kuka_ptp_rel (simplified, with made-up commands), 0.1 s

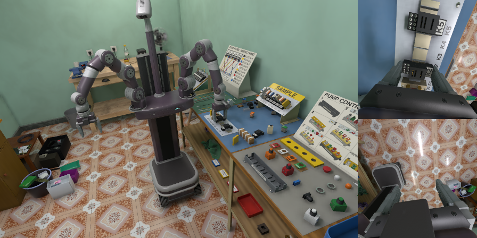R joints 60 11 20 104 0 45 -60, 240 -497 141, 0 0 -100, 0 -100 0, 94. L joints 30 10 32 120 -2 17 151, 296 328 34, 0 1 -100, -2 -100 -1, 71. Torso joints 635. Base. Camera 1386 -256 776, -83 22 -51, 31 94 -10

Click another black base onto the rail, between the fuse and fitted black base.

L: PTP_REL {A1 -0.02, A2 0.55, A3 0.23, A4 -0.34, A5 -0.04, A6 -0.43, A7 0.07}
L: GRIP(61.2)
